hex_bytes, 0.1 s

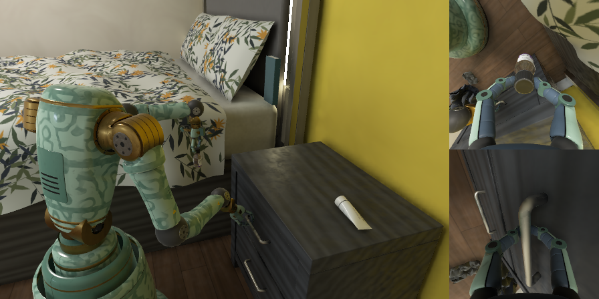R 88 728 895, 61 77 20, 73 -64 23, 3, tips 0 -5 97, 0 10 97. L -113 538 1110, 0 100 -1, 40 1 92, 16, tips 0 14 95, 0 -13 95. Camera 1180, 0 44 90, 100 0 0

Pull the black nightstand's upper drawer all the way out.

800800800800800800FFF80088978480075873F800800800800800800FB6800800800800800800
